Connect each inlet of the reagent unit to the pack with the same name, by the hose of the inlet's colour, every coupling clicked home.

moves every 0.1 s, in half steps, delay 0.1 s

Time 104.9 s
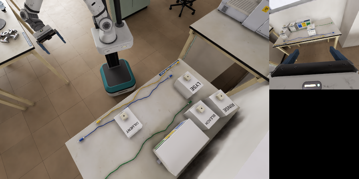C564 R376646394562547437424515437110e408563462

hold
B502500501
B508500502
B517500505
B526500508
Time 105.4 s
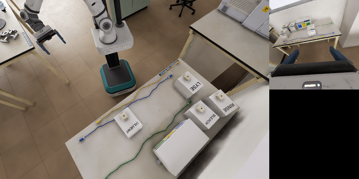C564 R376646393562547437424515437110e408563461

B534500512
B541501515
B547501518
B552501519
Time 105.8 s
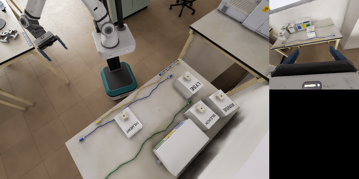C564 R383646378563547438425515435110e414563448

B555501521
B556501522
B556501523
R500500500 B554502523
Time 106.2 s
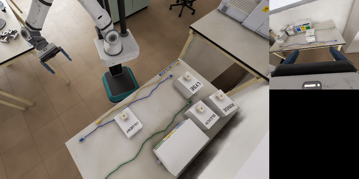C564 R395646355565547441428515433110e423563427

B552502522
B547502520
B541502517
B534502514
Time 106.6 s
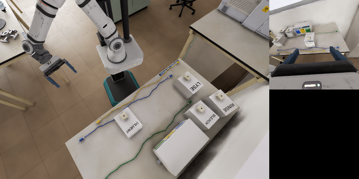C564 R408646334568548444431515430110e433563407

B527502510
B518503506
hold
hold
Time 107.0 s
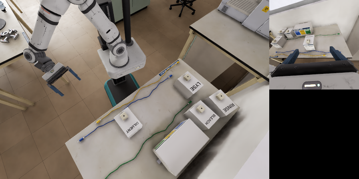C564 R415646323569548446432515428110e438563395

hold
hold
hold
hold
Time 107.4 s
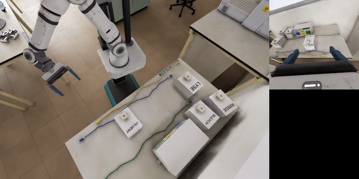C564 R415646324569547445432515428110e439563395

R521508502500498500500 B500500500
R547518500501494503500
R577528500500490504500
R597534501500488504460
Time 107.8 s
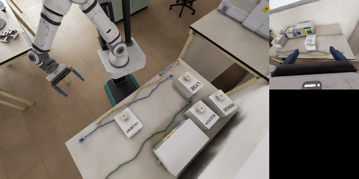C564 R421648324570548447434515426110e440562395

R607538502500486504460
R609540503502486505460
R607540502502486505460
R607540502500486504460
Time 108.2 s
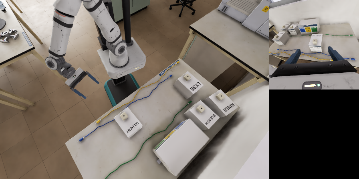C564 R443656324573551454441513420093e448561395

R607540502500484504460
R607540502500484504460
R607538502499482502460
R607538502499482502500
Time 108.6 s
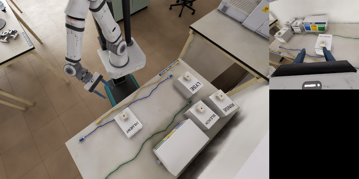C564 R465665324576554463450511414057e453560393

R607540502498482504500
R609540503498484504500
R609538503499484502500
R607538502499482502500
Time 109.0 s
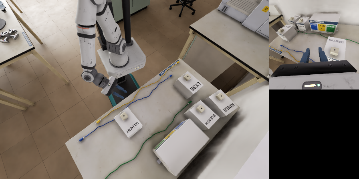C564 R487673324579555472461509408030e457561387

R608538500497482501500
R610538501497482501500
R609538503497482501500
R608538500496482500500
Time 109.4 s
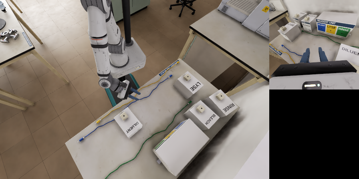C564 R509681324581556482473508404030e464564377

R608538500496482498500
R608538500496482498500
R610538501496482498500
R610538501496482498500
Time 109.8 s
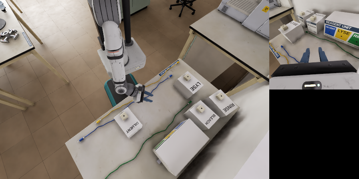C564 R531689325583556491486505401030e475569366

R610538501498482499500
R608538500498484499500
R608536500496484498500
R610536501496484498500
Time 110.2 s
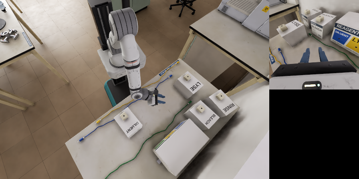C564 R553697325583556500498504400030e489577357

R610538501496484498500
R608538500498484499500
R608538500499486497500
R607540502497486496500
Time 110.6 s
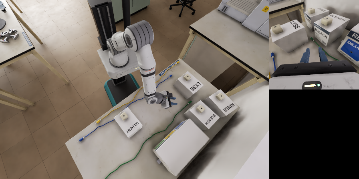C564 R575705325583555509510502401030e504586352

R605546506496486498500
R598548507498486499500
R578546507498490499500
R554540506498494499500
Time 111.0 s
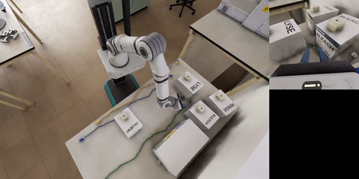C564 R595714326582555517520501402030e518598350

R529526504
R514514503501498498500
R506504501
hold
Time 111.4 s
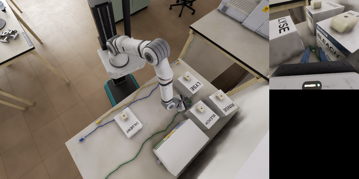C564 R601719327582554519522500403030e524605349

hold
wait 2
R511510508
R523522517500498500500
R531530523
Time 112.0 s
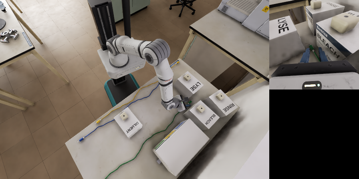C564 R602720327582554519522500403030e525606349

R530530520
R526528516
R520524508
R512518507
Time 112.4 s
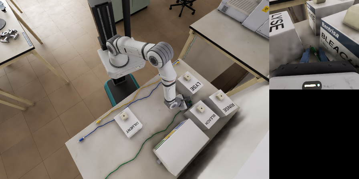C564 R608726331582554520523500403030e530611350

R505512503
R502508501
hold
hold
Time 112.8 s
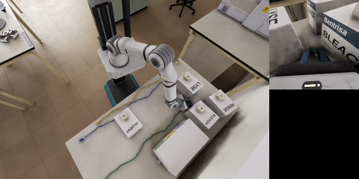C564 R610729331582554520523500403030e532614349

R500498500500498500469
hold
hold
hold
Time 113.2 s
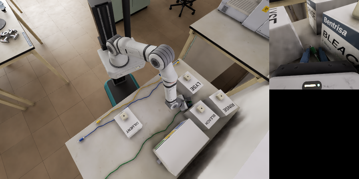C564 R610729331581554520524500403029e532614349

hold
hold
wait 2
R499500502500500500510
R499500502500500500507
